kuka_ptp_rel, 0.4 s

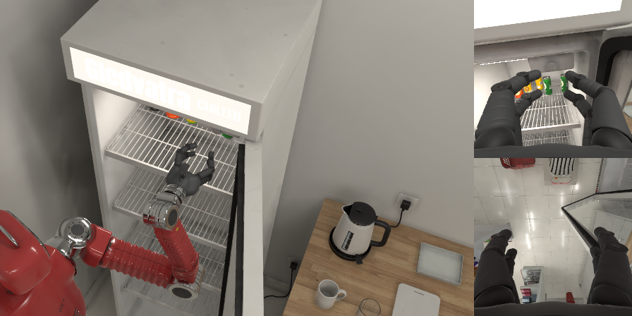R joints 104 28 -84 87 -78 103 151, 517 -119 1423, 0 0 -100, 0 100 0, 126, tips 18 -74 147, 18 74 147, -18 74 147, -18 -74 147. L joints 69 9 1 128 101 95 -115, 303 512 1723, 5 100 1, 99 -5 -14, 37, tips 18 26 147, 18 -27 146, -18 -27 146, -18 27 146. Torso joints 730. Camera 711 -530 2961, -19 64 -74, 93 36 8

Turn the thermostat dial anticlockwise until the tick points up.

R: PTP_REL {A1 0.01, A2 -0.08, A3 -0.01, A4 -0.03, A5 0.00, A6 0.01, A7 0.05}
L: PTP_REL {A1 -0.42, A2 1.26, A3 2.20, A4 -0.86, A5 1.91, A6 -1.24, A7 0.95}
L: GRIP(28.5)
L: SET_thumb({thumb_x 0.0, thumb_y -5.3, thumb_z -0.4})
L: SET_index({index_x 0.0, index_y 4.9, index_z -0.7})
L: SET_middle({middle_x 0.0, middle_y 5.0, middle_z -0.7})
L: SET_ring({ring_x 0.0, ring_y -5.0, ring_z -0.7})
